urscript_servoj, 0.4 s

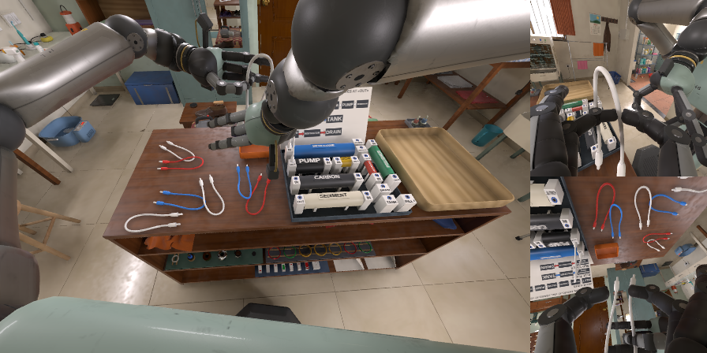R joints 125 17 -89 126 -77 -8 100, 479 55 1191, 59 29 -75, -28 95 14, 24, tips 0 -21 129, 23 102 129, 0 20 131, -23 103 129. L joints 96 47 -85 81 -38 73 155, 562 83 1266, -32 -93 -17, -95 32 1, 2, tips 0 12 129, 23 -78 145, 0 -8 131, -23 -89 140. Torso joints 753. Base. Head 6 50. Camera 132 9 1474, 63 6 -77, 10 -100 0
servoj([2.1758, 0.2973, -1.5453, 2.1973, -1.3356, -0.1391, 1.7373]) # right
rq_move(207) # right
set_thumb([0.000, -0.021, 0.129]) # right
set_index([0.023, 0.102, 0.129]) # right
set_middle([0.000, 0.020, 0.131]) # right
set_ring([-0.023, 0.103, 0.129]) # right
servoj([1.6671, 0.8204, -1.4763, 1.4196, -0.6546, 1.2689, 2.6967]) # left
rq_move(251) # left
set_thumb([0.000, 0.012, 0.129]) # left
set_index([0.023, -0.078, 0.145]) # left
set_middle([0.000, -0.008, 0.131]) # left
set_ring([-0.023, -0.089, 0.140]) # left
set_torso([0.753])
set_base([0.000, 0.000, 0.0000])
set_head([0.0975, 0.8811])

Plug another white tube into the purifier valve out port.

servoj([2.1464, 0.3710, -1.5844, 2.2079, -1.2272, -0.2064, 1.5906]) # right
rq_move(208) # right
set_thumb([0.000, -0.022, 0.130]) # right
servoj([1.6683, 0.8170, -1.4768, 1.4172, -0.6550, 1.2682, 2.6977]) # left
rq_move(255) # left
set_thumb([0.000, 0.003, 0.124]) # left
set_middle([0.000, 0.006, 0.123]) # left
set_ring([-0.023, -0.090, 0.140]) # left
set_base([0.000, 0.000, 0.0002])
